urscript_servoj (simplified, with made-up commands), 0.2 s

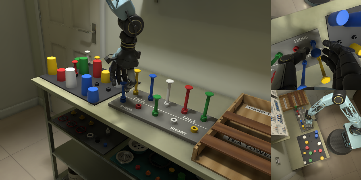R joints 45 42 21 107 -9 35 -98, 635 -268 110, 5 14 -99, 22 96 15, 42, tips 0 -32 176, 30 30 178, 0 33 179, -30 30 178. Torso joints 610. Camera -3 -940 540, 65 61 -44, 70 -71 6
servoj([0.7829, 0.7271, 0.3658, 1.8686, -0.1570, 0.6148, -1.7189])
rq_move(185)
set_thumb([0.000, -0.032, 0.176])
set_index([0.030, 0.030, 0.178])
set_middle([0.000, 0.033, 0.179])
set_ring([-0.030, 0.030, 0.178])
set_torso([0.610])

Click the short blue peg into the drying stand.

servoj([0.7868, 0.7150, 0.3709, 1.8681, -0.1531, 0.6282, -1.7198])
rq_move(184)
set_thumb([0.000, -0.034, 0.176])
set_index([0.030, 0.031, 0.178])
set_middle([0.000, 0.032, 0.178])
set_ring([-0.030, 0.032, 0.178])
